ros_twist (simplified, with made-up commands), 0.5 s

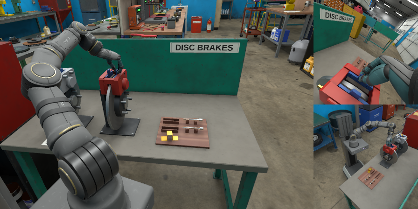R 533 224 1050, 30 2 -95, 22 -97 5, 0, tips 13 32 105, 18 44 106, 3 45 105. Base. Camera -165 -263 1350, 79 34 -50, 38 -92 -3

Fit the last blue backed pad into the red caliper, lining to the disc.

twist: {linear: {x: 0.000, y: 0.000, z: 0.000}, angular: {x: 0.00, y: 0.00, z: 0.00}}
gripper: {position: 0.013}
thumb: {thumb_x: 0.000, thumb_y: -0.026, thumb_z: 0.001}
index: {index_x: 0.001, index_y: 0.029, index_z: 0.000}
middle: {middle_x: 0.000, middle_y: 0.020, middle_z: 0.002}
cmd_vel: {linear: {x: 0.000, y: 0.000}, angular: {z: 0.000}}
